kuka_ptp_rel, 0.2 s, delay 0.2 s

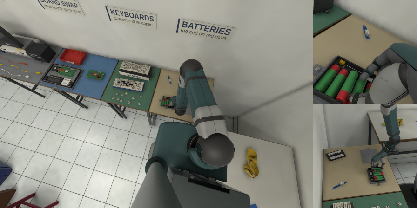R joints -21 87 111 -61 29, 429 175 41, 4 33 -94, 100 -3 4, 16, tips 15 25 124, 16 68 125, 6 43 74. Torso joints 934. Camera -5 187 1040, 36 9 -93, 25 -97 0

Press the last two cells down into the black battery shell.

PTP_REL {A1 0.02, A2 0.09, A3 -0.60, A4 1.33, A5 -0.39}
GRIP(15.8)
